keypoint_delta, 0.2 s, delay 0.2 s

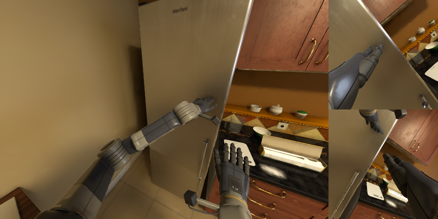R 215 393 269, 24 74 63, 41 -67 62, 29, tips 56 104 74, 27 144 97, 5 153 102, -18 145 97, -40 123 85. L 211 290 507, 35 82 46, -50 58 -65, 30, tips 55 -104 75, 27 -143 97, 4 -154 102, -18 -145 98, -40 -123 85. Base. Head 12 26. Camera 843, 0 44 90, 100 0 0

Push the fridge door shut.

R500500500498503497502497503t500500500i501500500m500500500r500500500l500500500 L522500532501499500501498500t501500500i500500500m501500500 B500500500 E499500
